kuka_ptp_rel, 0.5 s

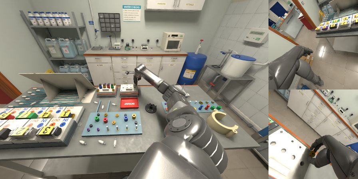R joints 42 60 -24 67 41 -68 34, 523 -620 76, -1 0 -100, 76 -65 -1, 21, tips 14 28 124, 23 65 125, 5 64 124, -10 42 56, -22 42 51. L joints 74 102 -22 100 103 -102 5, 259 522 423, 0 0 -100, -100 0 0, 96, tips 15 12 123, 21 -106 124, 4 -106 125, -13 -107 122, -28 -104 102. Torso joints 321. Base. Head -48 38. Camera 58 -65 574, 52 -59 -62, -74 -67 2

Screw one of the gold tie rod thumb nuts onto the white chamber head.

R: PTP_REL {A1 6.05, A2 -0.48, A3 0.36, A4 -16.09, A5 29.61, A6 2.32, A7 -57.82}
R: GRIP(2.0)
R: SET_thumb({thumb_x 2.0, thumb_y 11.1, thumb_z -2.7})
R: SET_index({index_x -0.1, index_y -6.1, index_z -1.6})
R: SET_middle({middle_x 1.0, middle_y -3.3, middle_z -0.6})
R: SET_ring({ring_x 0.5, ring_y -2.2, ring_z 6.9})
R: SET_little({little_x 0.3, little_y -1.2, little_z 5.7})
L: PTP_REL {A1 0.11, A2 0.16, A3 -0.32, A4 0.11, A5 0.09, A6 0.22, A7 -0.03}
